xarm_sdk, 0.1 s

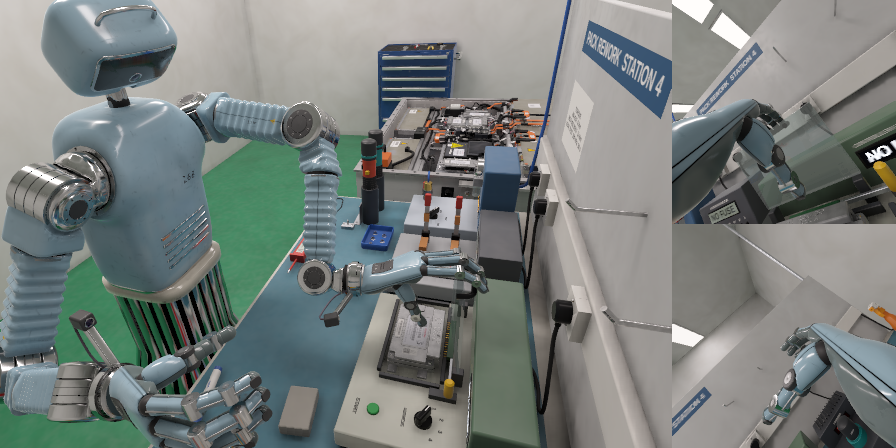R 452 -364 342, 66 74 14, 68 -67 31, 108, tips 16 23 126, 25 155 127, 7 155 127, -11 156 122, -28 156 103. L 660 -30 176, 67 5 -74, -73 -15 -67, 108, tips 17 -23 126, 24 -155 127, 6 -156 127, -12 -157 122, -28 -156 103. Camera 668 -607 681, -30 81 -51, 95 31 -7
right.set_servo_cartesian([452.4, -364.3, 342.3, 65.2, -70.2, 161.7])
right.set_gripper_position(850)
right.move_thumb(16.1, 22.8, 126.3)
right.move_index(24.9, 155.3, 127.3)
right.move_middle(6.5, 155.1, 127.3)
right.move_ring(-11.4, 155.8, 122.5)
right.move_little(-28.0, 155.9, 103.0)
left.set_servo_cartesian([660.4, -29.5, 175.5, -137.9, -3.5, -81.6])
left.set_gripper_position(850)
left.move_thumb(16.6, -23.2, 126.4)
left.move_index(24.4, -155.0, 127.2)
left.move_middle(6.5, -155.5, 127.4)
left.move_ring(-11.7, -157.4, 121.6)
left.move_little(-28.0, -155.8, 103.1)

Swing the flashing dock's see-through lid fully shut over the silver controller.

right.set_servo_cartesian([452.1, -364.4, 342.2, 65.3, -70.2, 161.6])
left.set_servo_cartesian([623.3, -29.4, 169.4, -138.8, -3.9, -81.5])
left.move_thumb(16.4, -23.4, 126.8)
left.move_index(24.5, -155.9, 127.3)
left.move_middle(6.0, -156.1, 127.2)
left.move_ring(-11.8, -156.2, 122.3)
